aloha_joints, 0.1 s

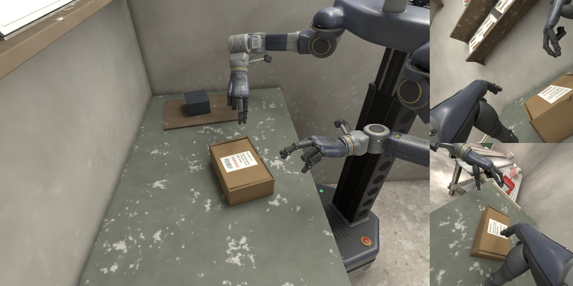R joints 51 83 -73 100 95 -72 -22, 475 -122 1039, 7 -2 -100, 38 93 1, 96, tips 15 -12 123, 23 102 126, 6 106 126, -10 40 66, -21 39 60. L joints 86 65 -134 137 -50 -56 96, 429 162 1013, 76 -12 -64, -64 10 -77, 96, tips 15 12 123, 23 -104 125, 6 -106 126, -10 -41 66, -22 -39 60. Torso joints 574. Base. Camera 800 626 1575, -21 -74 -64, -94 34 -9
[1.502, 1.133, -2.346, 2.399, -0.879, -0.978, 1.677, 1.00, 0.015, 0.012, 0.123, 0.023, -0.104, 0.125, 0.006, -0.106, 0.126, -0.010, -0.041, 0.066, -0.022, -0.039, 0.060, 0.890, 1.447, -1.269, 1.754, 1.661, -1.250, -0.377, 1.00, 0.015, -0.012, 0.123, 0.023, 0.102, 0.126, 0.006, 0.106, 0.126, -0.010, 0.040, 0.066, -0.021, 0.039, 0.060, 0.574, 0.000, 0.000, 0.000]

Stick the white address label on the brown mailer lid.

[1.503, 1.132, -2.346, 2.396, -0.880, -0.976, 1.679, 1.00, 0.015, 0.012, 0.123, 0.023, -0.106, 0.125, 0.006, -0.106, 0.126, -0.010, -0.041, 0.066, -0.022, -0.039, 0.060, 0.952, 1.448, -1.241, 1.758, 1.704, -1.294, -0.429, 1.00, 0.015, -0.012, 0.123, 0.023, 0.105, 0.125, 0.006, 0.106, 0.126, -0.010, 0.040, 0.066, -0.021, 0.039, 0.060, 0.574, 0.000, 0.000, 0.000]
